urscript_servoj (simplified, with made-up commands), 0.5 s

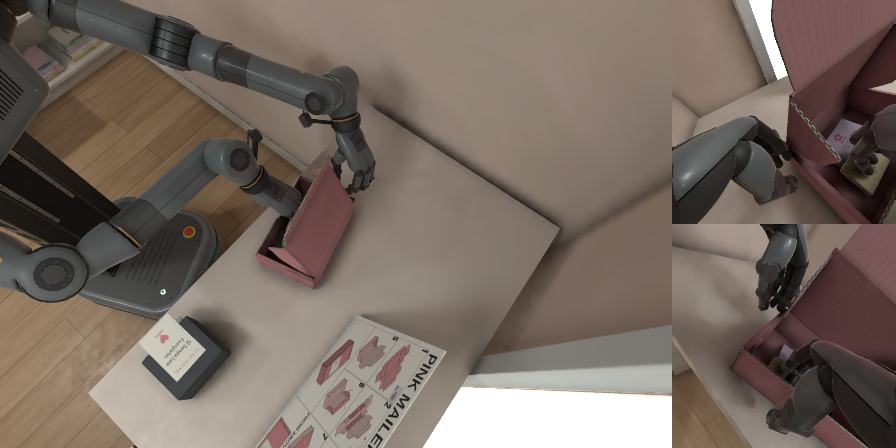R joints 53 10 -67 73 20 -79 81, 605 88 40, -7 1 -100, 99 -14 -7, 44, tips 17 16 123, 26 76 125, 6 77 125, -15 78 121. L joints 51 24 -20 52 61 -68 -14, 722 173 82, -20 -22 -96, -86 50 6, 21, tips 17 -28 124, 25 -66 125, 6 -65 125, -14 -66 121. Torso joints 615. Base. Camera 805 -254 878, -9 37 -92, 97 25 1
right: servoj([0.9247, 0.1675, -1.1628, 1.2736, 0.3460, -1.3728, 1.4140])
right: rq_move(137)
right: set_thumb([0.017, 0.016, 0.123])
right: set_index([0.026, 0.076, 0.125])
right: set_middle([0.006, 0.077, 0.125])
right: set_ring([-0.015, 0.078, 0.121])
left: servoj([0.8924, 0.4210, -0.3537, 0.9046, 1.0695, -1.1845, -0.2427])
left: rq_move(199)
left: set_thumb([0.017, -0.028, 0.124])
left: set_index([0.025, -0.066, 0.125])
left: set_middle([0.006, -0.065, 0.125])
left: set_ring([-0.014, -0.066, 0.121])
set_torso([0.615])
set_base([0.000, 0.000, 0.0000])

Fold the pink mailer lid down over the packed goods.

right: servoj([0.9414, 0.1498, -1.1592, 1.2189, 0.3606, -1.3453, 1.3985])
right: rq_move(132)
right: set_thumb([0.017, 0.015, 0.123])
right: set_index([0.026, 0.080, 0.124])
right: set_middle([0.006, 0.078, 0.125])
left: servoj([0.9066, 0.4064, -0.3667, 0.8576, 1.0702, -1.1772, -0.2579])
left: rq_move(191)
left: set_thumb([0.017, -0.027, 0.123])
left: set_index([0.026, -0.072, 0.127])
left: set_middle([0.006, -0.066, 0.125])
